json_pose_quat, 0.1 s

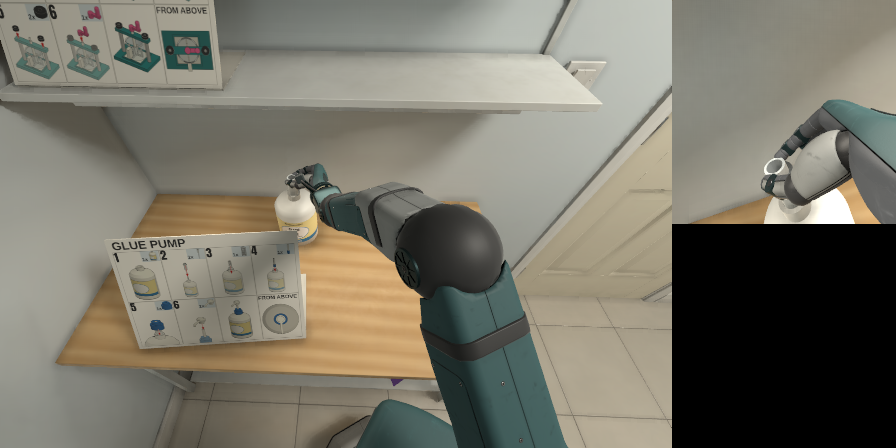R 448 656 241, -10 90 -43, 99 12 2, 10, tips 15 27 124, 15 61 126, 7 44 63. Base. Head 34 50. Camera 4 216 779, 53 36 -77, 56 -83 0
{"arm": {"position": [0.448, 0.656, 0.241], "rotation": [0.393, -0.558, -0.637, -0.359], "gripper": 0.010, "thumb": [0.015, 0.027, 0.124], "index": [0.015, 0.061, 0.126], "middle": [0.007, 0.044, 0.063]}, "base": [0.000, 0.000, 0.000], "head": [0.593, 0.875]}

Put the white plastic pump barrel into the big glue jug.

{"arm": {"position": [0.448, 0.656, 0.218], "gripper": 0.000, "thumb": [0.016, 0.042, 0.120], "index": [0.017, 0.048, 0.121], "middle": [0.007, 0.045, 0.063]}, "head": [0.590, 0.873]}
